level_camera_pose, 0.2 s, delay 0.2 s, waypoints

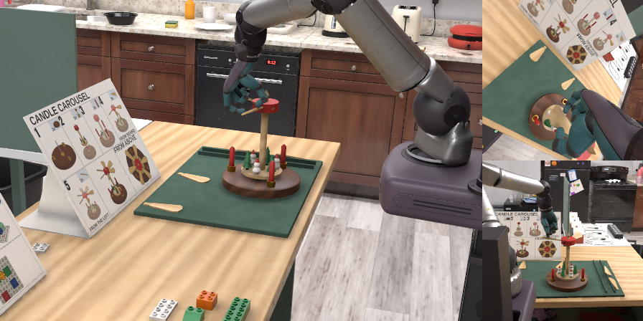R 47 451 1653, 52 85 5, -83 48 29, 18, tips 16 23 107, 17 68 108, 7 45 63, -11 43 56, -22 42 51. Base. Camera 689, 1 33 94, 100 -4 0
R512613663552585505417548529018t500500500i500500500m500500500r500500500l500500500 B500500500

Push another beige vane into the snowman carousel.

R513613665552585505417548529003t500509497i502488494l501499500
